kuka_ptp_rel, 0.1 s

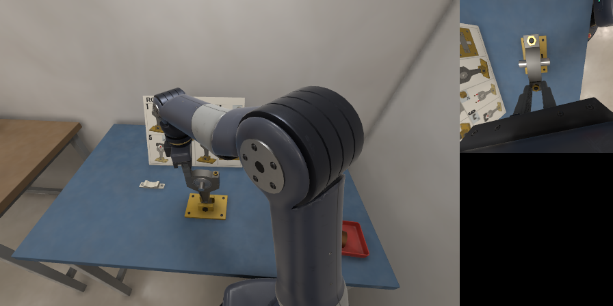R joints -40 29 76 0 76 120, 415 303 216, -1 -1 -100, -98 -18 1, 21. Torso joints 515. Base. Head 2 45. Camera 22 158 692, 70 3 -71, 4 -100 0

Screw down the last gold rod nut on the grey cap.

PTP_REL {A1 -0.05, A2 -0.06, A3 0.00, A4 -0.24, A5 0.04, A6 -11.30}
